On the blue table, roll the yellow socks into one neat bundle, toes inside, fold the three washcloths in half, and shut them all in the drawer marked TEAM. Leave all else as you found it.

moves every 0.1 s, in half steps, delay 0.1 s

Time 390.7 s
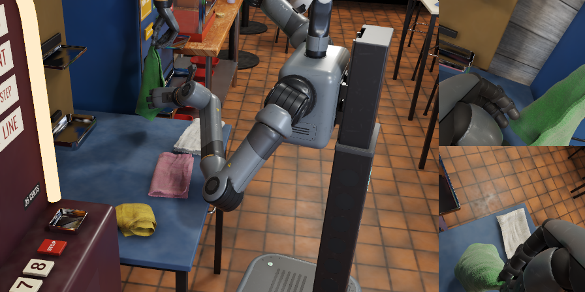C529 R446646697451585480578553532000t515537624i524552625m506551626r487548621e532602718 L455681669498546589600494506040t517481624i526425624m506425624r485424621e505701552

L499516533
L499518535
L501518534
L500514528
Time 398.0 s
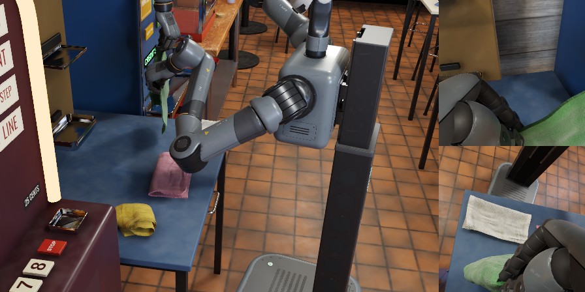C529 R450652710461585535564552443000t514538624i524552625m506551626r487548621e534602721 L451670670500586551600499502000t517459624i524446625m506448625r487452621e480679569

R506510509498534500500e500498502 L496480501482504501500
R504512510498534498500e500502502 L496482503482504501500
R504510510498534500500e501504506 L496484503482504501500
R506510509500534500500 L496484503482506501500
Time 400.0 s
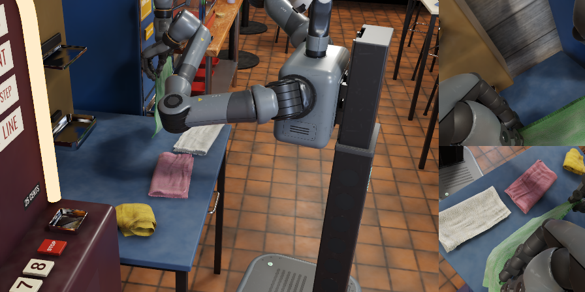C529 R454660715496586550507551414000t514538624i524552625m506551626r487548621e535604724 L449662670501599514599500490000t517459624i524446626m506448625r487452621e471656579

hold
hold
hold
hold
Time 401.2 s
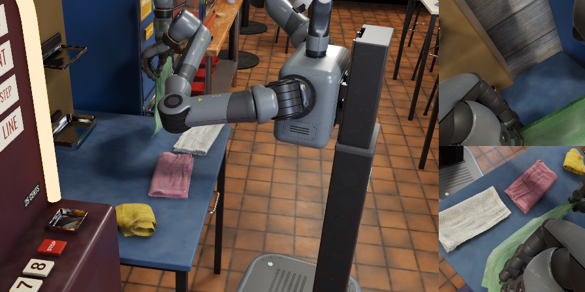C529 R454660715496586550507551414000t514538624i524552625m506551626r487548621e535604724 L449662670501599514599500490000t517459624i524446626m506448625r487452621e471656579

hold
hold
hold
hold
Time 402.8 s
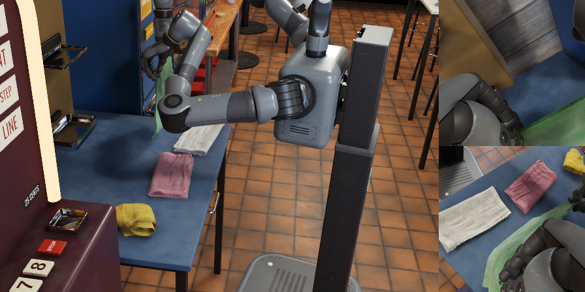C529 R454660715496586550506550414000t514538624i524552625m506551626r487548621e535604724 L449662670501599514599500490000t517459624i524446626m506448625r487452621e471656579

R506504499496520503500 L506502497498500500500e497480494
R508504501494526503500 L506502497496502501500e497480496
R510506500494532503500 L508502499496502501500e499484492
R512508500492534503500 L510504496496502499500e499484492
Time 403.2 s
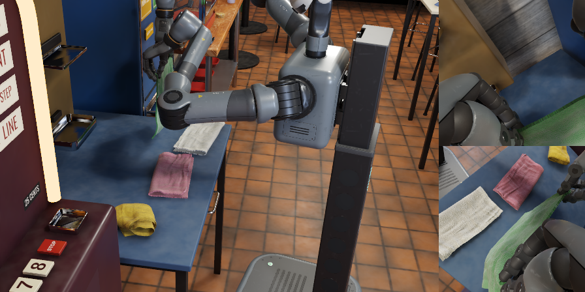C529 R455661715503588547491547412000t514538624i524552625m506551626r487548621e537604726 L450662670501599512599501489000t517459624i524446626m506448625r487452621e471652577

R510506500492534503500 L510504496494500499500e498480498
R510508500492534503500 L510504496494500501500e498478498
R510506500492536503500 L508504497496502501500e499480494
R512506500492536503500 L508502497496502501500e499482496
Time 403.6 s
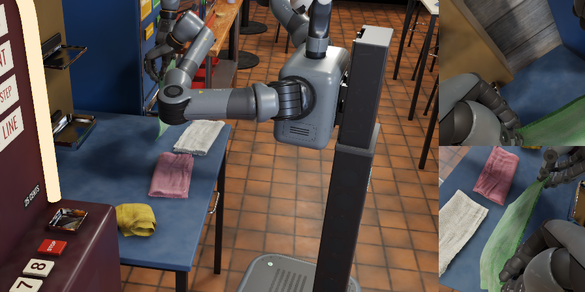C529 R458662715513591540467542416000t514538624i524552625m506551626r487548621e541603729 L452664669501600508599500488000t517459624i524446626m506448625r487452621e470648576

R512506500492534503500 L510504496494500501500e500480498
R512508500492534503500 L510504496494500501500e500480498
R510508500493536505500 L510504496496502501500e499482494
R511508502492536503500 L510504496496502501500e499484494
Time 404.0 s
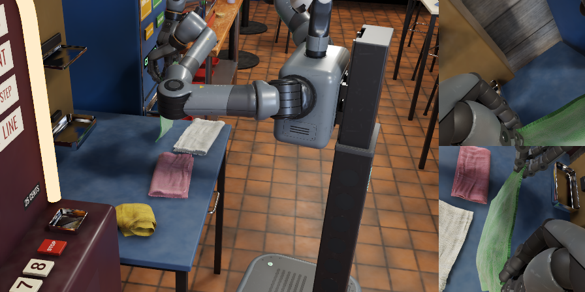C529 R461664714521593529442536427000t513538624i524552625m506551626r487548621e548602733 L454665668500600504599501487000t516459624i524446626m506448625r487452621e470643575

R511504502494532503500 L508502497496502499500e500484498
R510506500494528503500 L506502497496500499500e500484498
R508504499494522503500 L506502497496500501500e502478498
R506504501496516501500e512500502 L504502499e502482498
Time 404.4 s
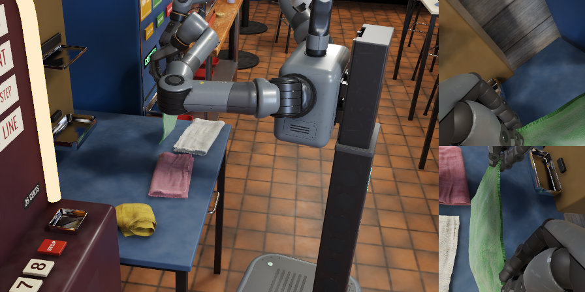C529 R463665714524595521428532439000t513538624i524552625m506551626r487548621e552600735 L456666667500600501599500487000t516459624i524446626m506448625r487452621e470640575

L502500500
hold
hold
hold
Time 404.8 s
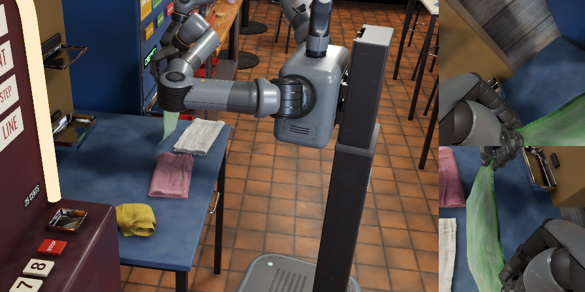C529 R464666714525595519425531442000t513538624i524552625m506551626r487548621e553600735 L456666667500600500599500486000t516459624i524446626m506448625r487452621e471638574

hold
hold
hold
hold
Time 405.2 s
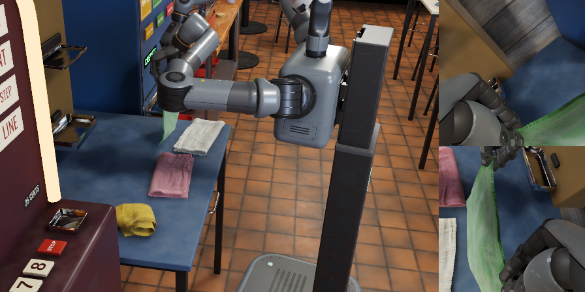C529 R464666714525595519425531442000t513538624i524552625m506551626r487548621e553600735 L456666667500600500599500486000t516459624i524446626m506448625r487452621e471638574

hold
hold
hold
hold
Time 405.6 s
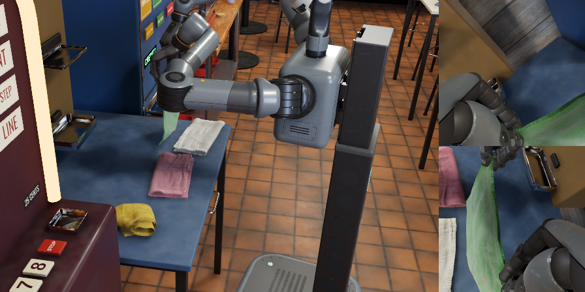C529 R464666714525595519425531442000t513538624i524552625m506551626r487548621e553600735 L456666667500600500599500486000t516459624i524446626m506448625r487452621e471638574

hold
R507506503500504500500 L506506501
R513514506500508502500 L513512504
R518520509500510502500 L517520505
R520524511500514500500 L517526507
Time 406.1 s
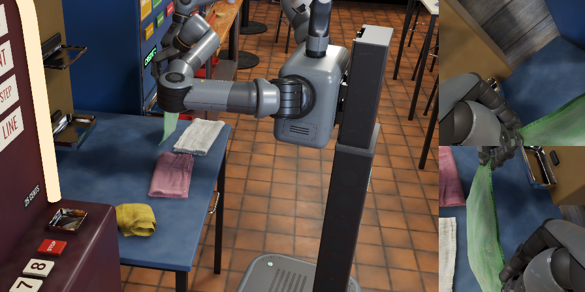C529 R465668715525595518422531445000t513538624i524552625m506551626r487548621e556600736 L458668668500600500599500486000t516459624i524446626m506448625r487452621e470639575

R513528508500516500500 L511530506
R505530507500516500500 L503530504
R491530506500514502500 L490528504501500504500
R476526504501512506500 L478526503501500506500
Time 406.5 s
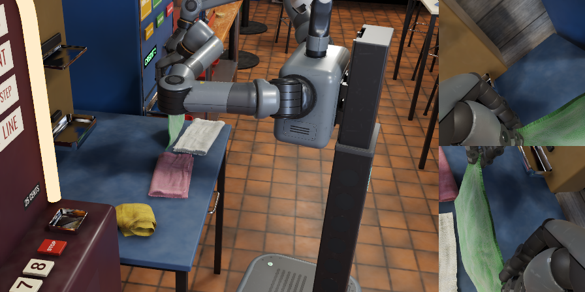C529 R468673716526595515417530453000t513538624i524552625m506551626r487548621e558601737 L460673669500600500599500486000t516459624i524446626m506448625r487452621e470642576

R468524505501510508500 L468524503501500506500
R464524506501510508500 L462524502499500506500
R464524506501506506500 L464524502499500508500
R468524505501502506500 L468524501501500508500
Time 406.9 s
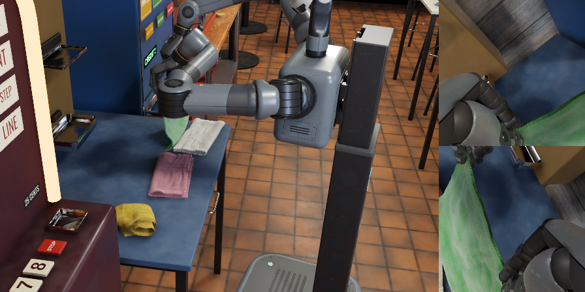C529 R461679717523596514412527460000t513539624i524552625m506551626r487548621e553602737 L454678670496600501599505487000t516459624i524446626m506448625r487452621e470644576

R470524505501500508500 L468524503501500508500e501504496
R470522505501500508500e481512497 L468524503501500508500e499502496
R472520504501500508500 L472522500501502508500
R476520504501500506500 L474520500501500506500
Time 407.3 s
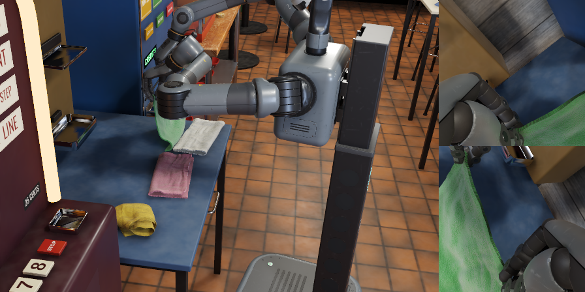C529 R454684718519597514411523461000t514539624i524552625m506551626r487548621e548604736 L447684672490599501599510487000t516459624i524446625m506448625r487452621e470645575

R478512503501500506500 L478512501501500506500
R486510502 L486510500
R494504503 L492504499
hold
